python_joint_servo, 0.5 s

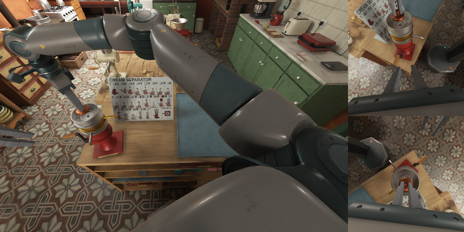R joints 100 -2 -99 64 -77 86 135, 669 102 1185, 0 0 -100, 94 34 0, 14. L joints 100 56 -112 88 -56 62 115, 649 316 1131, 4 -50 -86, -100 -8 0, 36. Torso joints 881. Base. Head -32 50. Camera 123 -37 1601, 54 -34 -77, -53 -85 0
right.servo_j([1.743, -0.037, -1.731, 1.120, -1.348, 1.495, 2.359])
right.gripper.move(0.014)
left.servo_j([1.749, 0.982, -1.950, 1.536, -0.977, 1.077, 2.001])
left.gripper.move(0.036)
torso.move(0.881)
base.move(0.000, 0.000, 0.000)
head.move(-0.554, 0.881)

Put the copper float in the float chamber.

right.servo_j([1.698, -0.032, -1.757, 1.140, -1.380, 1.450, 2.374])
right.gripper.move(0.000)
head.move(-0.553, 0.880)
